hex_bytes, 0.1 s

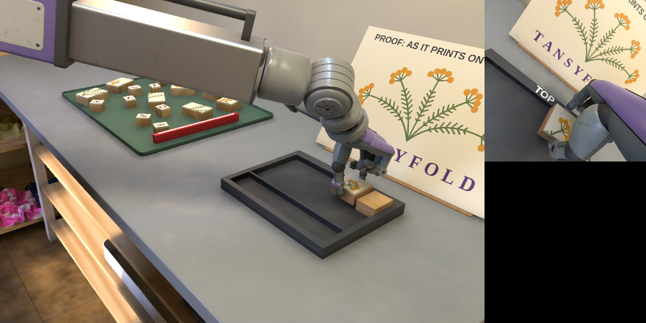R 202 403 701, -1 100 1, 79 0 62, 23, tips 15 15 122, 16 75 123, 7 32 71, -8 28 65, -16 31 56. Base. Camera 443, 1 46 89, 100 -2 0

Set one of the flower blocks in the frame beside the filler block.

7F080F80F800800800EB5800800800800800800800800800800800800800800800800800800
